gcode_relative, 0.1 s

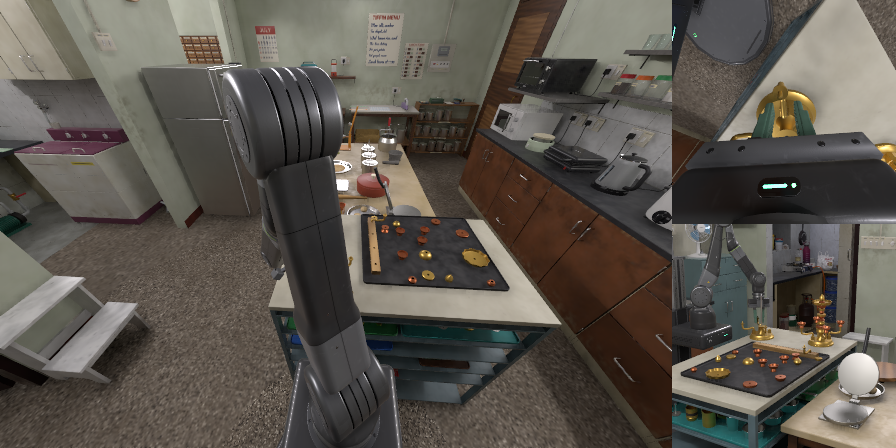R 361 115 76, 8 -9 -99, 70 72 -1, 28. Base. Camera -82 8 679, 79 6 -61, 7 -100 0

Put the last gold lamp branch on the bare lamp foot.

G91 G1 X4.8 Y4.3 Z21.3 A0.0 B-0.1 C2.5 S27.6
